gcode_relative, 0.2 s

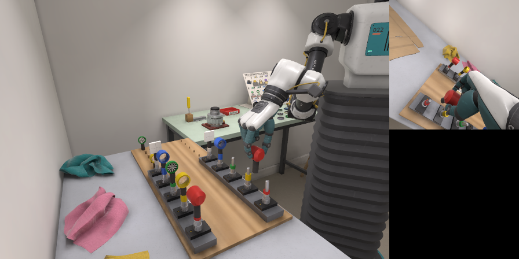R 542 -348 191, 0 0 -100, 77 -63 0, 20, tips 16 21 124, 15 69 125, 7 45 63, -10 43 56, -22 42 51. Base. Camera 1112 -273 459, -86 -39 -34, -40 92 -4

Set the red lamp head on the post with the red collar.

G91 G1 X6.8 Y21.1 Z-1.5 A0.0 B0.0 C-0.3 S5.2
